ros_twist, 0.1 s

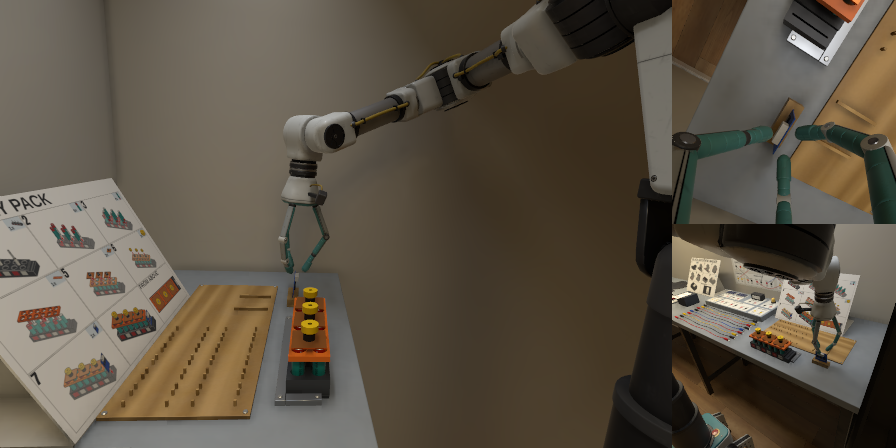R 430 -489 83, 5 0 -100, 100 1 5, 28, tips 0 -20 199, 17 10 200, -18 10 199. Base. Camera 404 304 351, -8 -98 -21, -100 7 5

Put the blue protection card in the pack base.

twist: {linear: {x: 0.000, y: 0.002, z: -0.050}, angular: {x: 0.00, y: 0.00, z: 0.00}}
gripper: {position: 0.028}
thumb: {thumb_x: 0.000, thumb_y: 0.000, thumb_z: 0.000}
index: {index_x: 0.000, index_y: 0.000, index_z: 0.000}
middle: {middle_x: 0.000, middle_y: 0.000, middle_z: 0.000}
cmd_vel: {linear: {x: 0.000, y: 0.000}, angular: {z: 0.00}}
